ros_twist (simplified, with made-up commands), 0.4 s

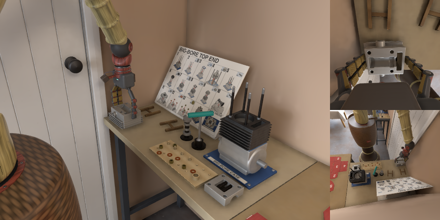R 668 257 47, 0 0 -100, -25 -97 0, 118. Base. Camera -58 -507 562, 71 54 -44, 61 -79 0

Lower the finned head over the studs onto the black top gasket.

twist: {linear: {x: 0.001, y: 0.001, z: 0.000}, angular: {x: 0.00, y: 0.00, z: 0.00}}
gripper: {position: 0.098}
cmd_vel: {linear: {x: 0.000, y: 0.000}, angular: {z: 0.000}}
